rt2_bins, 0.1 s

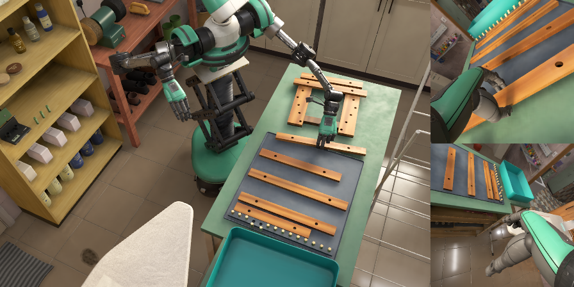R 346 -398 271, 0 0 -100, 100 0 0, 96, tips 15 -12 123, 21 106 124, 4 106 125, -12 107 122, -28 104 102. L 675 117 23, 7 -11 -99, -68 72 -13, 35, tips 15 -21 124, 24 -71 126, 6 -71 125, -10 -40 63, -21 -40 56. Base. Camera 1449 -827 1449, -56 29 -77, 52 85 -6

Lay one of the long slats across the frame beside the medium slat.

0 128 128 128 128 128 128 0 128 128 128 128 128 128 128 128 128 128 128 128 128 128 128 128 128 134 130 129 128 201 128 128 128 128 128 128 128 128 128 128 128 128 128 128 128 128 128 128
